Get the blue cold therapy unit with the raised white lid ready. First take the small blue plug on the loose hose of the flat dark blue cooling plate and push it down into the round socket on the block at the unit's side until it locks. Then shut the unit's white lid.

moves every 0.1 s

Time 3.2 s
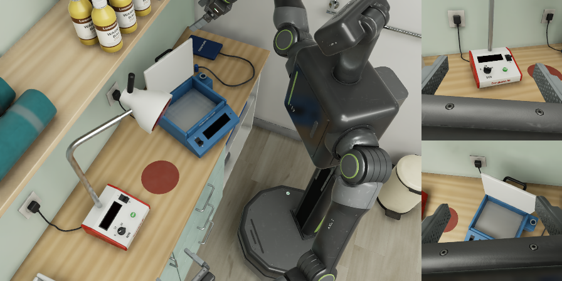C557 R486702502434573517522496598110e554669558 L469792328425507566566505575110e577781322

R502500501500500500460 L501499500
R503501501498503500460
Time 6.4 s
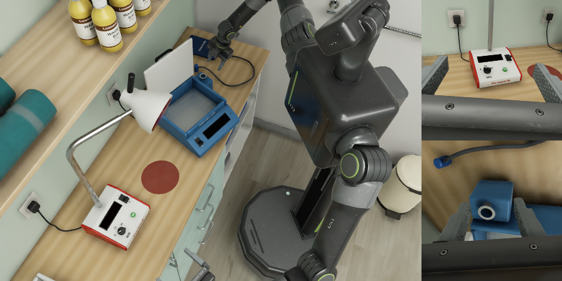C557 R502819564474597502572520434056e566713571 L469792328425507566566505575110e577781322

R496518539487526507500
R493516534486526509500
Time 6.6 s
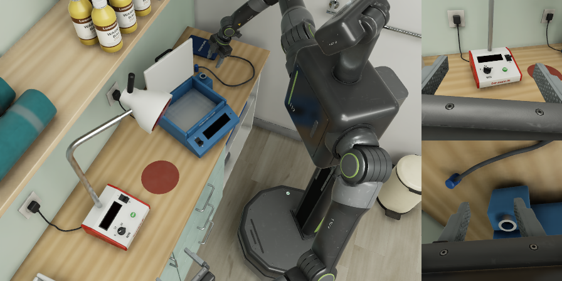C557 R500824572469595497556516419056e570719570 L469792328425507566566505575110e577781322

R491514529484525510500
R489512524483524511500
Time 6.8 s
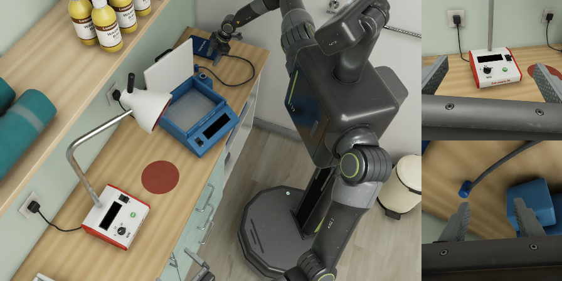C557 R498827579461592492538508408056e573727569 L469792328425507566566505575110e577781322

R486511520483523512500
R486510516485521513500
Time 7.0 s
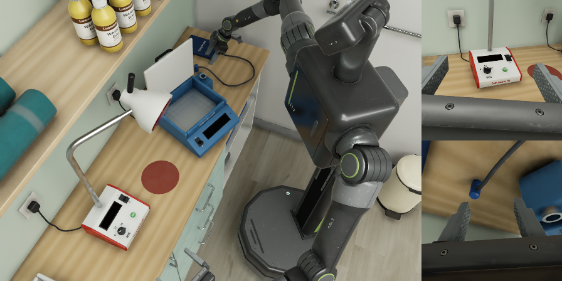C557 R494830583451586488522498402056e574734567 L469792328425507566566505575110e577781322

R487508513486518513500
R490506509489514511500
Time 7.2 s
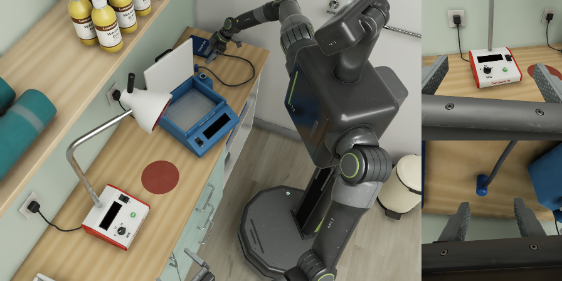C557 R492832586442580486510490401056e574741565 L469792328425507566566505575110e577781322

R493503506493510508500
R497501503496506505500
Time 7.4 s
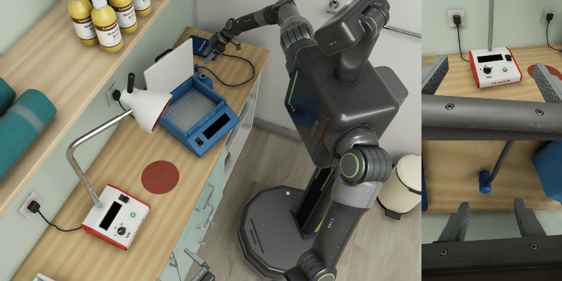C557 R490832587437576486504485401056e574745564 L469792328425507566566505575110e577781322

hold
R501499500
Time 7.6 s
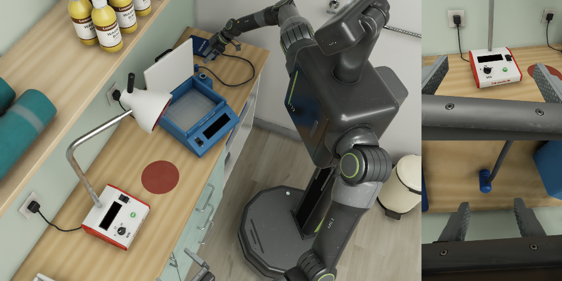C557 R490833587436576486503485401056e574746563 L469792328425507566566505575110e577781322

hold
R501499499500500500490
R498502499
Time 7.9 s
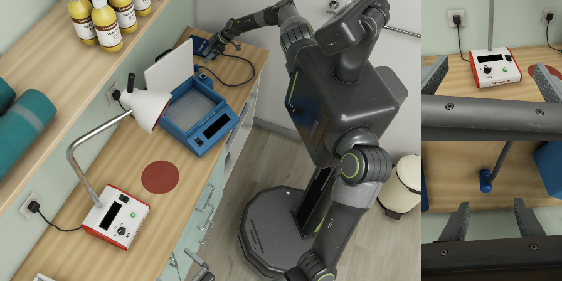C557 R490833587436576486503485401056e573746563 L469792328425507566566505575110e577781322

R493507500501501500500
R487514500501502500500
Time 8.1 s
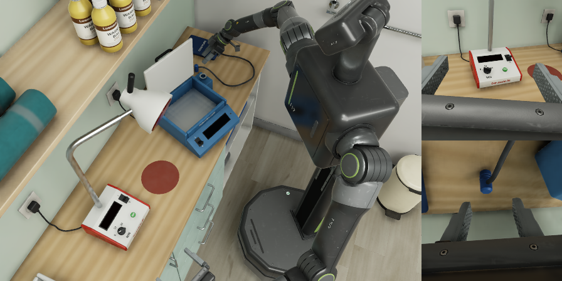C557 R488834587436576487503485401046e572748562 L469792328425507566566505575110e577781322

R483519500501502500500
R483519500501502500500
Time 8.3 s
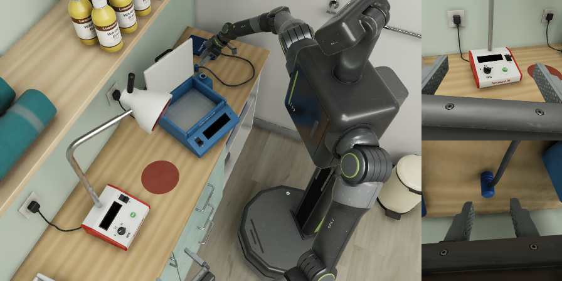C557 R485838587436576488502485401046e568754559 L469792328425507566566505575110e577781322

R487516500
R491513500500501500500
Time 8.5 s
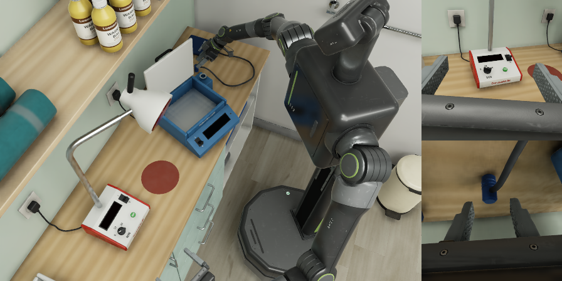C557 R481843587436576489500486401046e563758556 L468792328425507566566505575110e577781322

R494511500
R496508499
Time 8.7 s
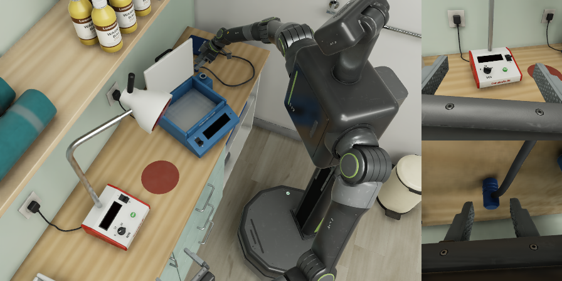C557 R479846587435576489500486401046e559761554 L469792328425507566566505575110e577781322

hold
hold
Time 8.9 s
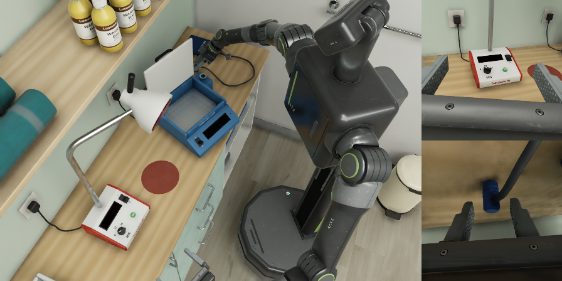C557 R478847587436576489500486401046e558762553 L469792328425507566566505575110e577781322

R502498500500500500460
R502499500500500500460
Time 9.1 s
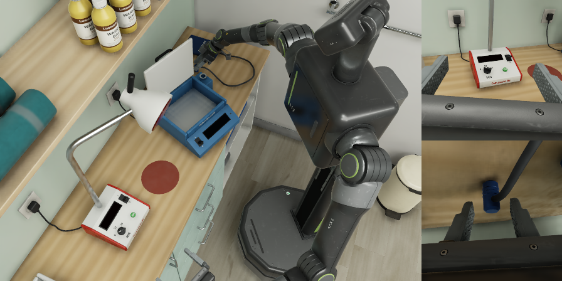C557 R478846587436576489500486401046e558762553 L469792328425507566566505575110e577781322

R501499499500500500460
R501499499500500501460
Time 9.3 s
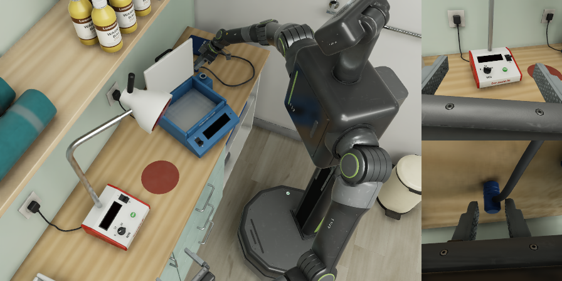C557 R478847587436576489500486401026e558762553 L469792328425507566566505575110e577781322

hold
hold
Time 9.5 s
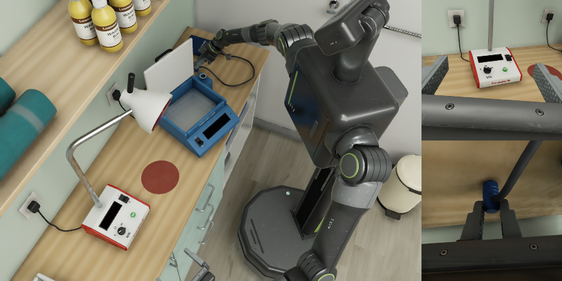C557 R478847587435575489500486401019e558762553 L469792328425507566566505575110e577781322

R501499499
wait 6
R501499498
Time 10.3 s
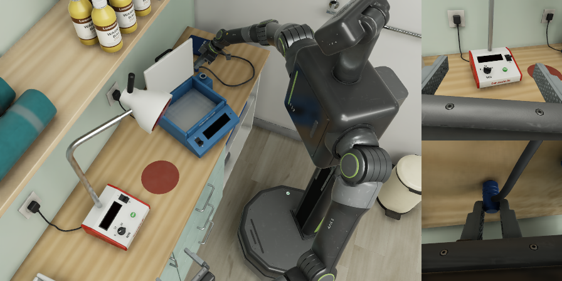C557 R478847587435575489500486401019e558762553 L469792328425507566566505575110e577781322

R502498498
hold
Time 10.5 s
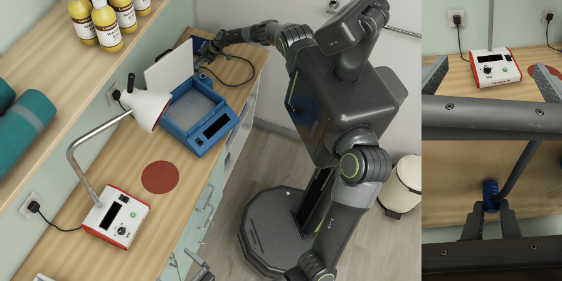C557 R478847587435575489500486401019e559762553 L469792328425507566566505575110e577781322

hold
R501497500
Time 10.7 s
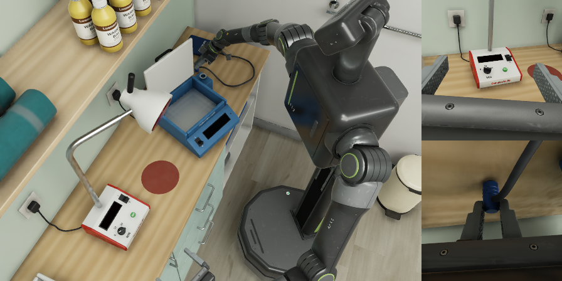C557 R479846587435575489500486401019e559762553 L469792328425507566566505575110e577781322

R502492499501499500500
R503485499502498501500
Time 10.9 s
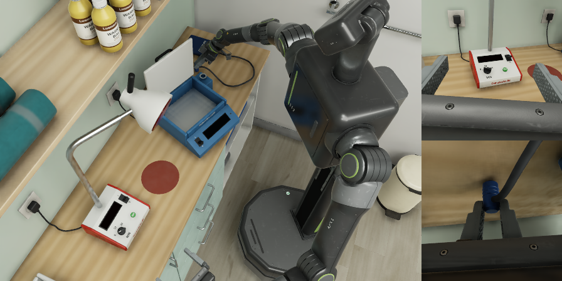C557 R479845587435575489500486401019e560761554 L468792328425507566566505575110e577781322

R505475500503497502500
R507467499504496503500
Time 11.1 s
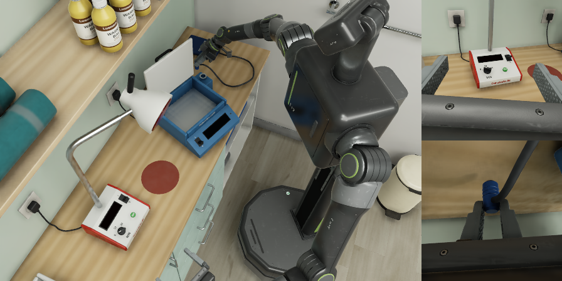C557 R479840587434575490503489401019e564757557 L468792328425507566566505575110e577781322

R512462496505495504500
R516461493505495504500
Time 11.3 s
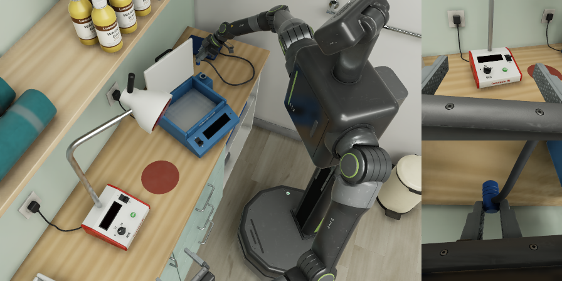C557 R482832587433573490506493400019e570749562 L469792328425507566566505575110e577781322

R517466490505495504500
R517472489504495503500
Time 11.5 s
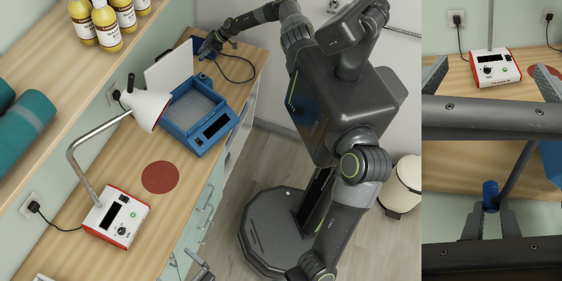C557 R485825585431572491510497401019e575739566 L469792328425507566566505575110e577781322

R513480492503496502500
R509487495502498502500
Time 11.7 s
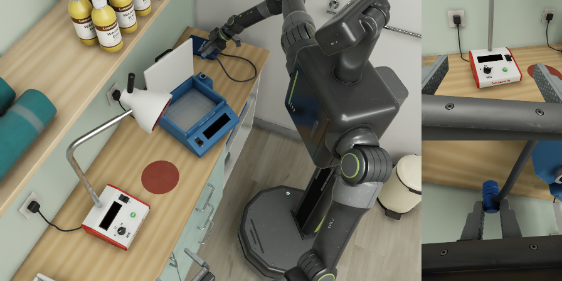C557 R488820583430571490513500401019e577732568 L469792328425507566566505575110e577781322

hold
hold
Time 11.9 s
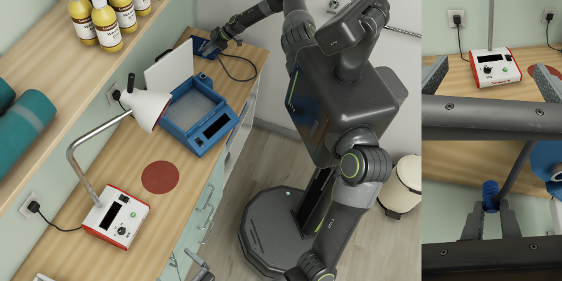C557 R489819582430571491514500401019e577730568 L469792328425507566566505575110e577781322

R502498499
R502498499
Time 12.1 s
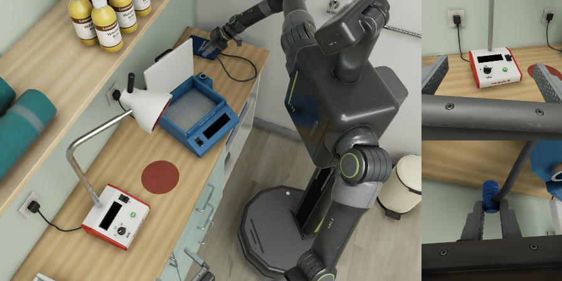C557 R489819582430570491513500401019e577730568 L468792328425507566566505575110e577781322

hold
R501498498
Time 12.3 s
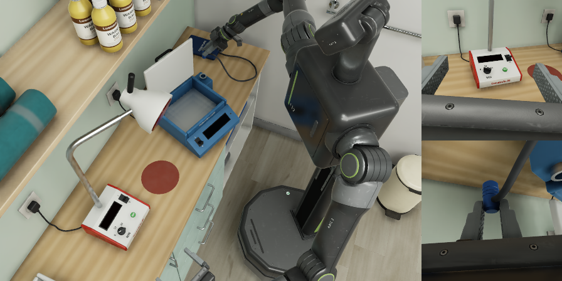C557 R489819582430570491513500401019e577730568 L469792328425507566566505575110e577781322

R499496496500503500500
R496493492500507500500
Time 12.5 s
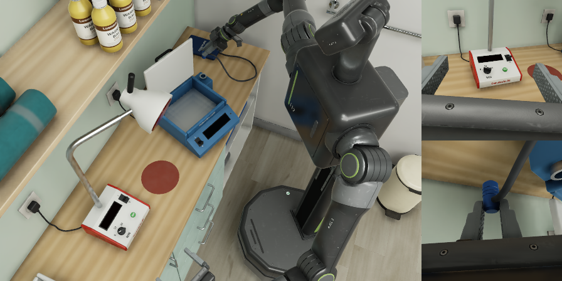C557 R489819582429570492512500401019e577729568 L469792328425507566566505575110e577781322

R496491488500510500500
R498489484500512499500
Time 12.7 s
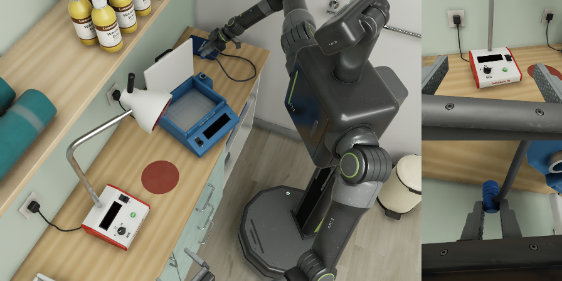C557 R487817579429570497504500400019e577727569 L469792328425507566566505575110e577781322

R502489481499514498500
R506489479499515498500
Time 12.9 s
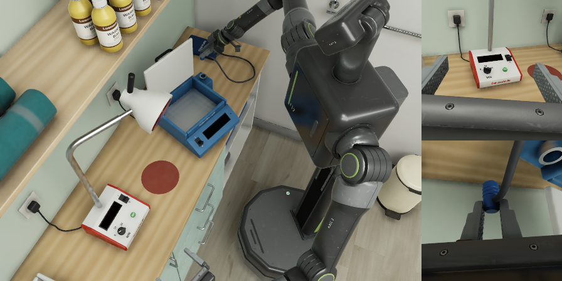C557 R487815575430572504493500400019e576723570 L469792328425507566566505575110e577781322

R511491479499514497500
R514492481500512496500
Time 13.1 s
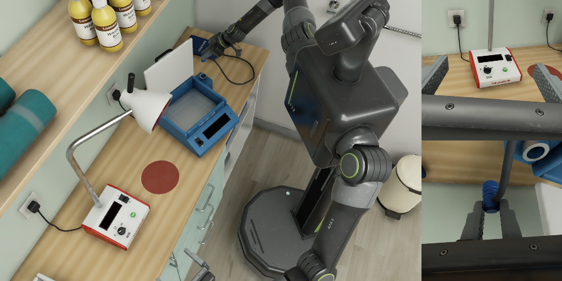C557 R489813571433573512482499402019e576720570 L469792328425507566566505575110e577781322

R514493485500510496500
R511495489500508497500
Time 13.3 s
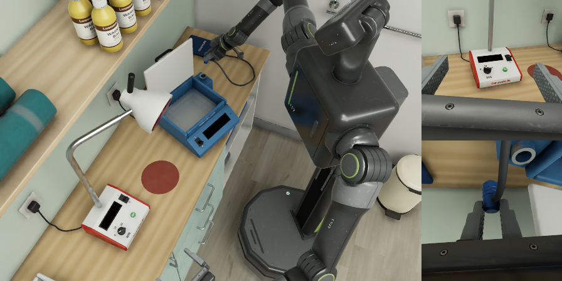C557 R492812567436575517475500403019e575717570 L469792328425507566566505575110e577781322

R507497494
R504498497
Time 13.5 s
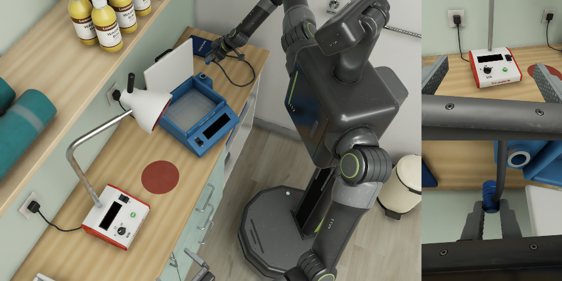C557 R493812566438576519471501404019e574716570 L469792328425507566566505575110e577781322

R502498499499501500500
hold
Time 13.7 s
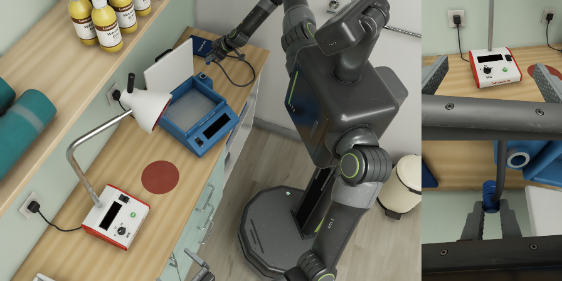C557 R493812566438576519471501404019e574716571 L469792328425507566566505575110e577781322

hold
hold
hold
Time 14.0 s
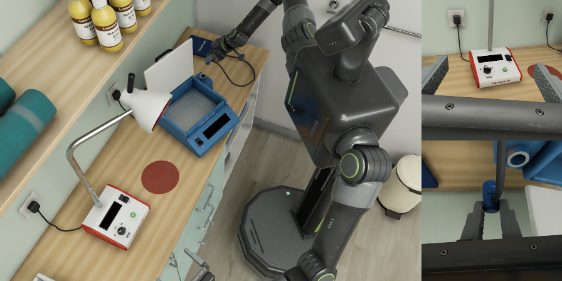C557 R493812566438576519471500404019e574716571 L469792328425507566566505575110e577781322

R499502494
R495506489
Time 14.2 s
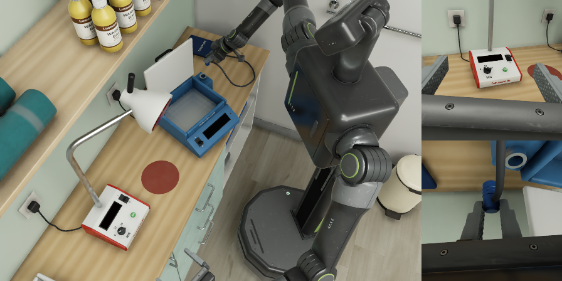C557 R492813564438576519471500404019e575718570 L469792328425507566566505575110e577781322

R493509485501500500500
R492510482
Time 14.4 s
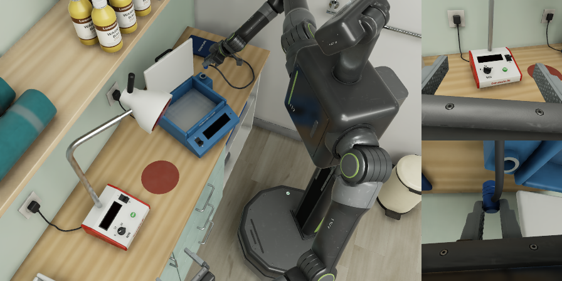C557 R490815561438576520471501404019e578725569 L469792328425507566566505575110e577781322

R493510484
R495509489
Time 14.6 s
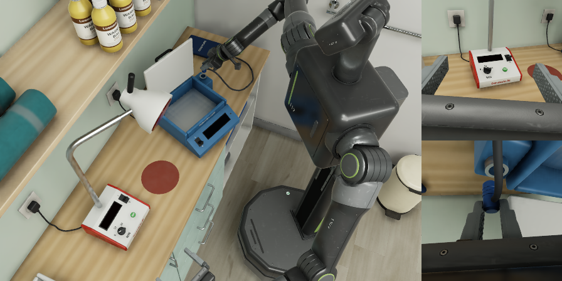C557 R489818558438576520471501404019e580733567 L469792328425507566566505575110e577781322

R498509493
R499509495
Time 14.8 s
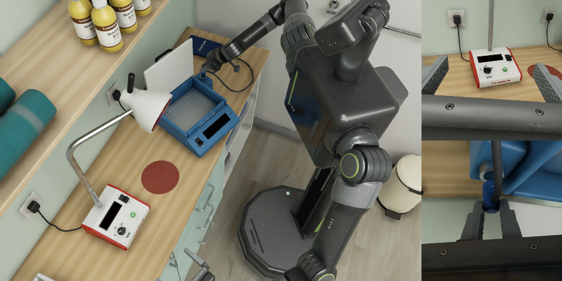C557 R488820556438576520471501404019e581738566 L469792328425507566566505575110e577781322

hold
hold
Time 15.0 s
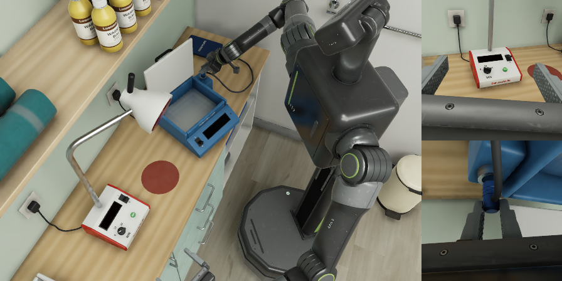C557 R488821556438576520471501404019e581741565 L469792328425507566566505575110e577781322

R502499499
hold
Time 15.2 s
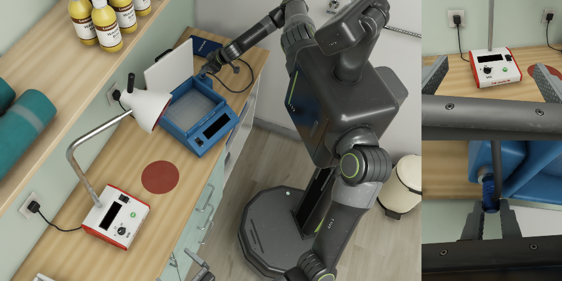C557 R488821556438576520471501404019e581741565 L469792328425507566566505575110e577781322

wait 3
R501499500
R501500500499501500500
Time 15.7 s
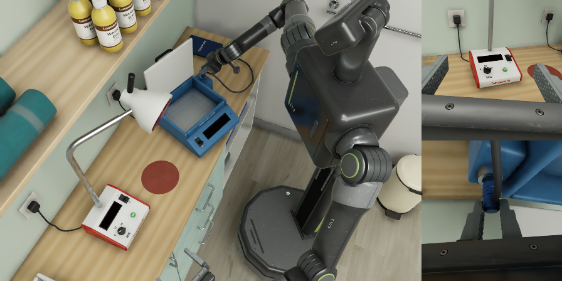C557 R488821556438576520471501404019e581741565 L469792328425507566566505575110e577781322

R501501500
R501501499
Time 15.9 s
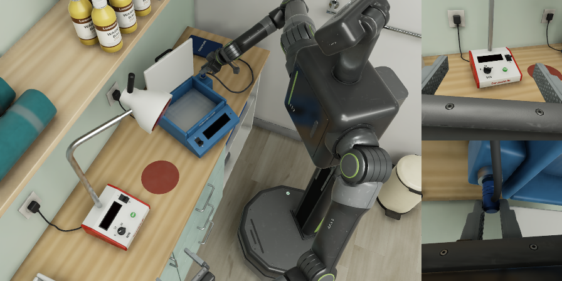C557 R488822556438576520470500405019e581741564 L469792328425507566566505575110e577781322

R501501499
R501501500
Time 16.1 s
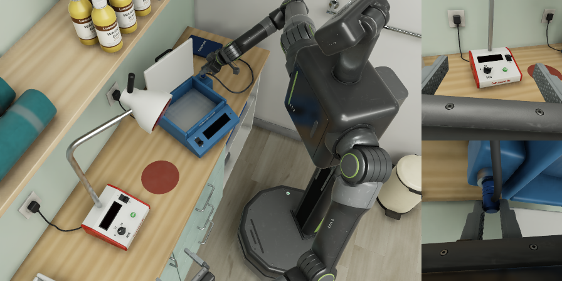C557 R488822556438576520470500405019e582742564 L469792328425507566566505575110e577781322

R501502500
R502502499
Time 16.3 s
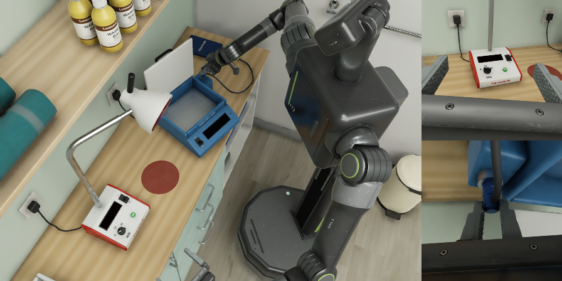C557 R488823556438576520470500404019e582743564 L469792328425507566566505575110e577781322

R502502499
R502503499
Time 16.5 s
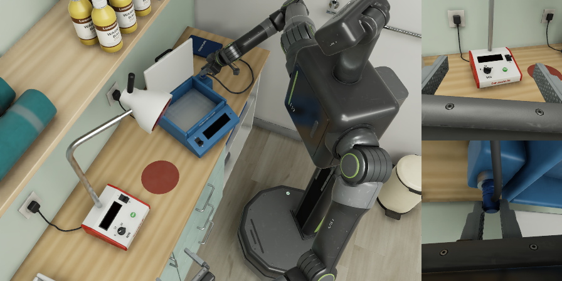C557 R488823556438576520470501405019e582744563 L469792328425507566566505575110e577781322

hold
R501501500
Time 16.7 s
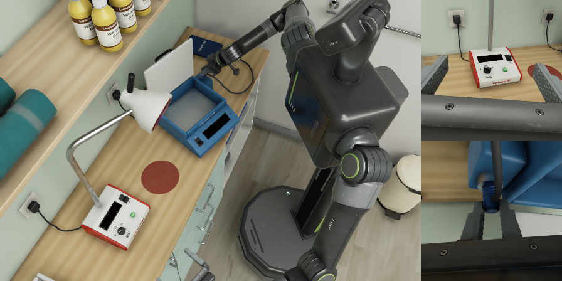C557 R488824556438576520470500405019e582745563 L469792328425507566566505575110e577781322

hold
hold
R501503499
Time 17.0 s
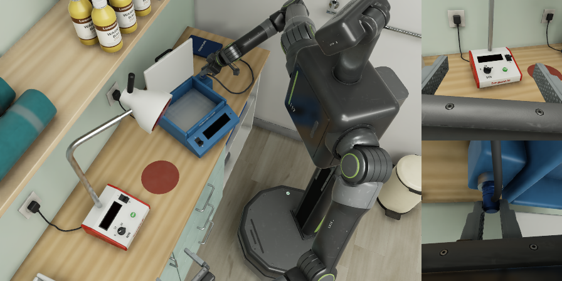C557 R488824556438576520470500405019e582744563 L469792328425507566566505575110e577781322

R502506499
R502507499
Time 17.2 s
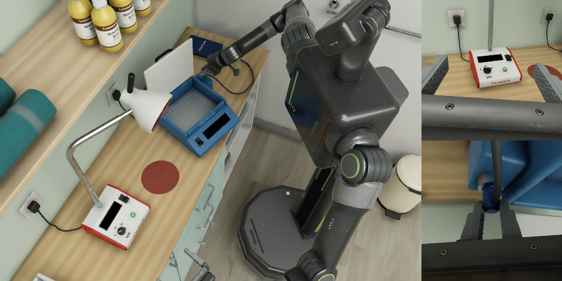C557 R488824556437575520471501404019e583746562 L469792328425507566566505575110e577781322

R502509500499500499500
R501511500
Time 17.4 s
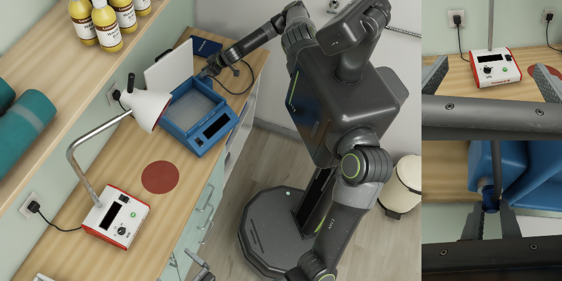C557 R488825556437575520471501404019e583747562 L469792328425507566566505575110e576781322

R502510500
R502513500
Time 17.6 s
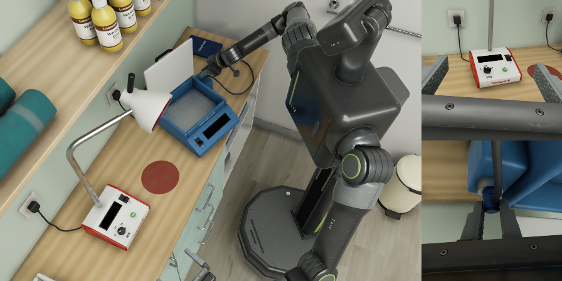C557 R488825556437575520471501404019e583748561 L469792328425507566566505575110e576781322

R502516500
R502517500
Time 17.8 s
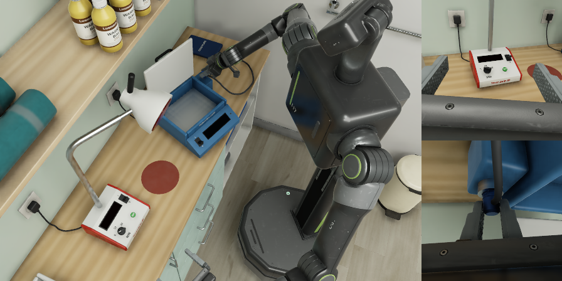C557 R488826556436574521471502404020e584749560 L469792328425507566566505575110e576781322

R502517500
R501511500 L499499502
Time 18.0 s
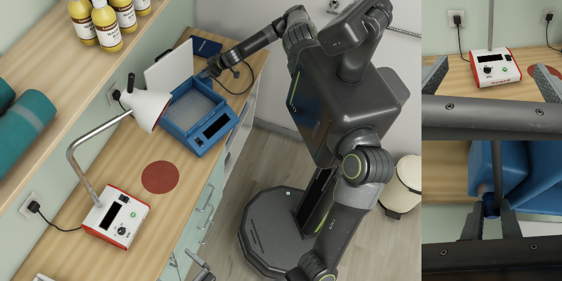C557 R488827556436574521471502404020e584751560 L469792328425507566566505575110e576781322

R501504500
R501498500
